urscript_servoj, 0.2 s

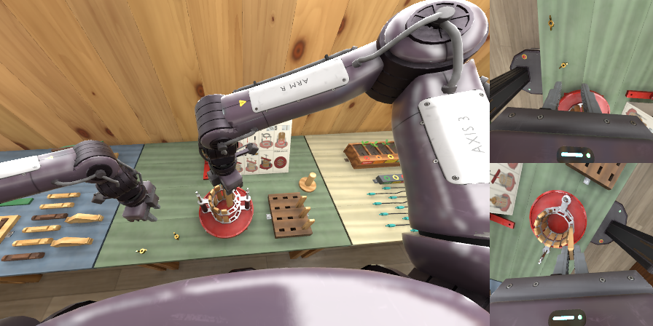R joints 115 8 -111 107 -67 19 69, 392 23 313, 0 0 -100, -88 -48 0, 9. L joints 110 66 -127 122 -69 -4 52, 378 285 220, 1 0 -100, 100 -3 1, 34. Torso joints 892. Base. Camera 131 -4 776, 61 -7 -79, -10 -99 0
servoj([2.0126, 0.1472, -1.9321, 1.8667, -1.1617, 0.3341, 1.2046]) # right
rq_move(235) # right
servoj([1.9162, 1.1458, -2.2249, 2.1336, -1.2038, -0.0632, 0.8999]) # left
rq_move(175) # left
set_torso([0.892])
set_base([0.000, 0.000, 0.0000])

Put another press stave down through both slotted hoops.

servoj([1.9871, 0.1423, -1.9481, 1.8650, -1.1468, 0.3026, 1.2068]) # right
rq_move(255) # right
servoj([1.9166, 1.1490, -2.2256, 2.1357, -1.2039, -0.0644, 0.8987]) # left
set_base([0.000, 0.000, -0.0002])
